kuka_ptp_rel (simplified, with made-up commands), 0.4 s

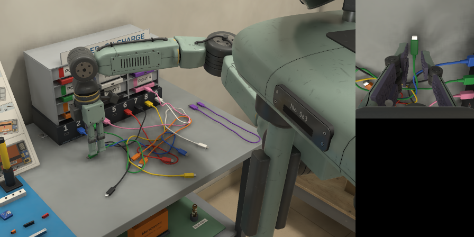R joints 4 101 -91 93 100 -92 -15, 623 361 39, 1 -5 -100, 97 25 0, 20. Torso joints 617. Base. Camera -392 490 737, 80 -29 -52, -33 -94 2

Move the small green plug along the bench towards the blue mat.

PTP_REL {A1 -0.96, A2 -0.30, A3 -1.65, A4 -0.40, A5 -0.54, A6 0.40, A7 0.98}
